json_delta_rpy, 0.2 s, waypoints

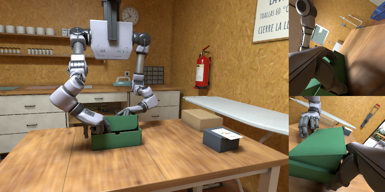R 580 -90 71, -19 13 -97, 15 98 10, 56, tips 15 -4 124, 25 98 125, 5 37 68, -11 40 66, -27 38 59. L 418 43 47, 45 -40 -80, -1 89 -45, 82, tips 15 2 124, 25 -95 125, 5 -95 125, -11 -40 66, -27 -37 59. Base. Camera 1350 -54 380, -96 22 -17, 22 98 2

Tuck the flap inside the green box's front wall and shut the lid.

{"right": {"position": {"x": 3.8, "y": -0.7, "z": -0.7}, "rotation": {"roll": -0.1, "pitch": -0.1, "yaw": 0.2}, "grip": 0.57, "thumb": {"thumb_x": 0.0, "thumb_y": 0.1, "thumb_z": 0.0}, "index": {"index_x": 0.0, "index_y": -1.5, "index_z": 0.5}, "middle": {"middle_x": 0.0, "middle_y": -0.3, "middle_z": 0.3}, "ring": {"ring_x": 0.0, "ring_y": 0.0, "ring_z": -0.3}, "little": {"little_x": -0.2, "little_y": -0.1, "little_z": -0.6}}, "left": {"position": {"x": -1.4, "y": 12.4, "z": 45.1}, "rotation": {"roll": 1.4, "pitch": 4.0, "yaw": 0.9}, "thumb": {"thumb_x": -0.1, "thumb_y": -0.1, "thumb_z": 0.0}, "index": {"index_x": 0.0, "index_y": 0.5, "index_z": -0.1}, "middle": {"middle_x": 0.0, "middle_y": 0.1, "middle_z": 0.9}, "ring": {"ring_x": -0.3, "ring_y": -0.6, "ring_z": -0.6}, "little": {"little_x": -0.4, "little_y": 0.1, "little_z": -0.6}}}
